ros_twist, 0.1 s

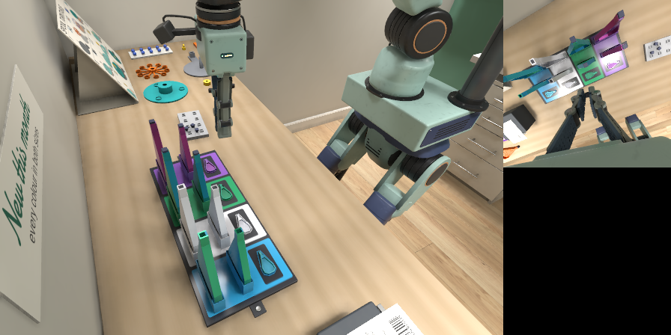R 530 29 223, 0 -1 -100, -18 -98 1, 11. Base. Camera 699 458 543, -35 -64 -68, -89 45 3

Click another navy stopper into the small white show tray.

twist: {linear: {x: 0.154, y: 0.200, z: 0.015}, angular: {x: 0.02, y: -0.01, z: 0.47}}
gripper: {position: 0.009}
cmd_vel: {linear: {x: 0.000, y: 0.000}, angular: {z: 0.00}}
